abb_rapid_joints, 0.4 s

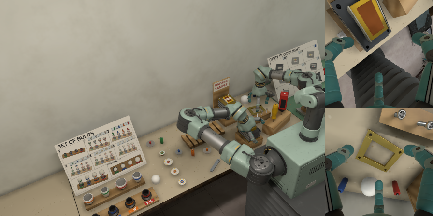R joints 88 31 -102 54 -111 93 98, 637 -307 55, 0 0 -100, 24 97 0, 101, tips 0 -58 147, 50 29 147, -50 29 147. L joints 100 23 -106 121 -108 54 -3, 390 -57 143, 1 -49 -87, 2 -87 49, 110, tips 0 72 146, 50 -29 146, -51 -29 146. Torso joints 343. Base. Camera -520 794 1344, 72 -28 -63, -44 -89 -12
T_ROB_R: MoveAbsJ [87.9,31.2,-102.3,53.7,-111.2,93.0,98.1], vmax, fine, tool0;
T_ROB_R: g_MoveTo 100.5;
T_ROB_R: Set_thumb [0.0,-58.4,146.9];
T_ROB_R: Set_index [50.5,29.3,146.8];
T_ROB_R: Set_middle [-50.0,29.4,147.0];
T_ROB_L: MoveAbsJ [100.4,22.6,-105.8,121.1,-107.8,53.5,-3.1], vmax, fine, tool0;
T_ROB_L: g_MoveTo 110.0;
T_ROB_L: Set_thumb [0.0,72.2,146.1];
T_ROB_L: Set_index [50.4,-29.2,146.2];
T_ROB_L: Set_middle [-50.6,-29.4,146.4];
Set_torso [343.1];
Set_base [0.0,0.0,0.0];

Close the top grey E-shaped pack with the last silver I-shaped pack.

T_ROB_R: MoveAbsJ [87.5,31.1,-102.2,53.4,-111.2,92.7,98.1], vmax, fine, tool0;
T_ROB_R: g_MoveTo 100.7;
T_ROB_R: Set_thumb [0.0,-58.6,146.9];
T_ROB_R: Set_index [50.9,29.6,146.7];
T_ROB_R: Set_middle [-50.3,29.7,147.0];
T_ROB_L: MoveAbsJ [108.2,26.6,-106.9,132.9,-120.8,69.8,35.7], vmax, fine, tool0;
T_ROB_L: g_MoveTo 78.7;
T_ROB_L: Set_thumb [0.0,60.1,146.7];
T_ROB_L: Set_index [32.8,-19.2,146.2];
T_ROB_L: Set_middle [-33.9,-19.7,146.4];
Set_torso [346.9];
Set_base [0.0,0.1,0.0];
